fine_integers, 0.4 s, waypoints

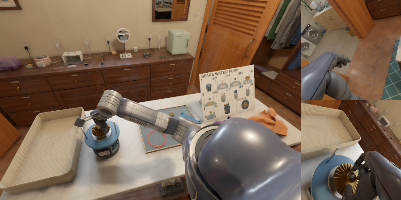R 531 -152 157, -1 2 -100, 100 5 -1, 21, tips 16 22 106, 17 72 108, 7 43 69, -10 41 60, -22 41 54. L 379 442 316, 0 0 -100, -94 -35 -1, 96, tips 15 12 123, 21 -106 124, 4 -106 125, -13 -107 122, -28 -104 102. Base. Head -43 40. Camera 79 -40 660, 57 -53 -63, -68 -73 0
53125,-15219,15681,-21492,-22544,-103,2117,1646,2150,10616,1657,7241,10760,661,4294,6855,-970,4113,5962,-2189,4068,5368,37942,44240,31634,-25740,17919,-31,9600,1503,1203,12307,2109,-10569,12422,400,-10622,12529,-1252,-10690,12154,-2811,-10438,10221,0,0,0,-7453,6997

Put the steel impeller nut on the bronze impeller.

53170,-15198,16662,-21496,-22546,-107,2187,1627,2176,10633,1652,7186,10755,661,4355,7424,-968,4026,6490,-2158,3990,5802,37954,44239,31633,-25741,17918,-42,9600,1503,1203,12307,2109,-10569,12422,399,-10622,12529,-1252,-10690,12154,-2811,-10438,10221,-15,-6,1,-7450,6997
